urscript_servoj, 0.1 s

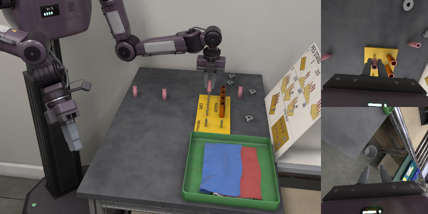R joints 101 46 -117 107 -52 -26 56, 574 -193 1003, 53 0 -85, 85 0 53, 31. L joints 7 9 32 96 13 -107 86, 412 484 906, 0 0 -100, 75 66 0, 18. Torso joints 820. Base. Camera 1357 -510 1604, -68 53 -51, 62 79 -1
servoj([1.7625, 0.8004, -2.0481, 1.8604, -0.9044, -0.4469, 0.9687]) # right
rq_move(182) # right
servoj([0.1206, 0.1587, 0.5633, 1.6798, 0.2229, -1.8704, 1.5038]) # left
rq_move(214) # left
set_torso([0.820])
set_base([0.000, 0.000, 0.0000])

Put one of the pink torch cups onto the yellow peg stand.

servoj([0.1182, 0.1558, 0.5651, 1.6790, 0.2237, -1.8655, 1.5022]) # left
rq_move(223) # left
